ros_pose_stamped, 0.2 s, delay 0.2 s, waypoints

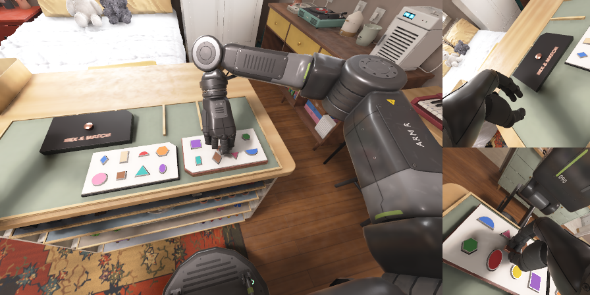R 429 -98 44, 0 0 -100, -100 0 0, 5, tips 15 37 124, 23 56 126, 7 57 125, -10 40 63, -21 39 57. L 467 439 143, 1 0 -100, -91 42 -1, 19, tips 15 -30 124, 23 -64 126, 6 -64 125, -10 -40 66, -22 -40 59. Base. Camera 154 -16 415, 58 -16 -80, -22 -98 4
right_pose: {position: {x: 0.4288, y: -0.0978, z: 0.0443}, orientation: {x: -0.707, y: 0.708, z: -0.002, w: 0.000}}
right_gripper: {position: 0.0049}
right_thumb: {thumb_x: 0.0151, thumb_y: 0.0368, thumb_z: 0.1242}
right_index: {index_x: 0.0235, index_y: 0.0565, index_z: 0.1261}
right_middle: {middle_x: 0.0067, middle_y: 0.0568, middle_z: 0.1252}
right_ring: {ring_x: -0.0098, ring_y: 0.0402, ring_z: 0.0634}
right_little: {little_x: -0.0214, little_y: 0.0392, little_z: 0.0570}
left_pose: {position: {x: 0.4667, y: 0.4387, z: 0.1425}, orientation: {x: -0.537, y: 0.844, z: -0.002, w: 0.002}}
left_gripper: {position: 0.0195}
left_thumb: {thumb_x: 0.0147, thumb_y: -0.0300, thumb_z: 0.1242}
left_index: {index_x: 0.0233, index_y: -0.0644, index_z: 0.1258}
left_middle: {middle_x: 0.0059, middle_y: -0.0645, middle_z: 0.1255}
left_ring: {ring_x: -0.0098, ring_y: -0.0403, ring_z: 0.0658}
left_little: {little_x: -0.0215, little_y: -0.0395, little_z: 0.0593}
base: {forward: 0.0000, left: 0.0000, turn_left: 0.000}

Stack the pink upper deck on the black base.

right_pose: {position: {x: 0.4284, y: -0.0974, z: 0.0531}, orientation: {x: -0.707, y: 0.707, z: 0.002, w: -0.001}}
right_gripper: {position: 0.0000}
right_thumb: {thumb_x: 0.0173, thumb_y: 0.0562, thumb_z: 0.1156}
right_index: {index_x: 0.0213, index_y: 0.0444, index_z: 0.1212}
right_middle: {middle_x: 0.0057, middle_y: 0.0468, middle_z: 0.1203}
right_ring: {ring_x: -0.0097, ring_y: 0.0401, ring_z: 0.0588}
right_little: {little_x: -0.0208, little_y: 0.0395, little_z: 0.0539}
left_pose: {position: {x: 0.4668, y: 0.4395, z: 0.1423}, orientation: {x: -0.537, y: 0.844, z: -0.002, w: 0.002}}
left_thumb: {thumb_x: 0.0148, thumb_y: -0.0297, thumb_z: 0.1242}
left_index: {index_x: 0.0243, index_y: -0.0644, index_z: 0.1258}
left_middle: {middle_x: 0.0059, middle_y: -0.0642, middle_z: 0.1255}
left_ring: {ring_x: -0.0098, ring_y: -0.0402, ring_z: 0.0658}
left_little: {little_x: -0.0213, little_y: -0.0396, little_z: 0.0581}
base: {forward: 0.0001, left: 0.0006, turn_left: 0.000}
